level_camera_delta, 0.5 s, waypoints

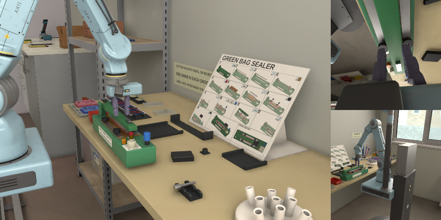R -149 294 992, 0 100 -1, 91 0 42, 25. Base. Camera 417, 0 28 96, 100 0 0

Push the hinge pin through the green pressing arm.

R558485408500551500496
